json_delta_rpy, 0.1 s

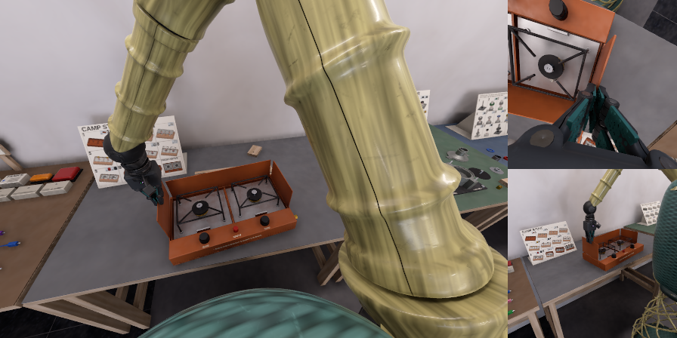R 611 161 198, 12 0 -99, 0 100 0, 3. Base. Head -18 43. Camera 130 -26 695, 70 -23 -68, -31 -95 0

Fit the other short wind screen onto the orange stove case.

{"arm": {"position": {"x": 0.1, "y": -0.7, "z": -1.9}, "grip": 0.00}}
